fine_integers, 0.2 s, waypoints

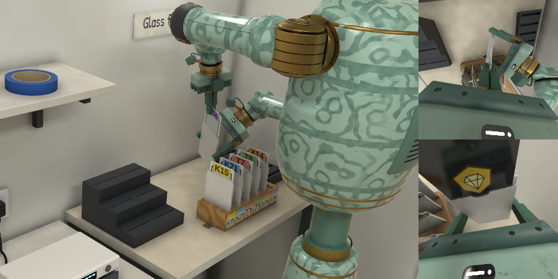R 494 -77 158, 40 66 -64, 91 -24 33, 93. L 475 -49 286, 1 -17 -98, -29 -94 16, 1. Base. Camera -607 1243 875, 59 -71 -38, -74 -67 10
49403,-7673,15793,-19660,-17699,-11838,9256,47484,-4861,28583,29394,-4360,584,107,0,0,0

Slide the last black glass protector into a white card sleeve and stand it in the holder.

49427,-7737,15828,-19660,-17677,-11875,8248,48340,-5849,25035,29460,-4332,632,0,6,-16,1
